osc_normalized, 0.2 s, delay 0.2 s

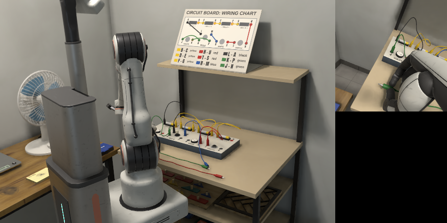R 310 420 780, -5 25 -97, 98 20 0, 0, tips 24 52 154, 26 79 157, 10 62 94, -14 58 84, -30 58 76. Camera -537 -967 1519, 56 75 -34, 79 -61 -5

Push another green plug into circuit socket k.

[0.003, -0.001, 0.027, -0.048, -0.023, -0.007, 1.00, 0.000, 0.000, 0.000, 0.000, 0.000, 0.000, 0.000, 0.000, 0.000, 0.000, 0.000, 0.000, 0.000, 0.000, 0.000]
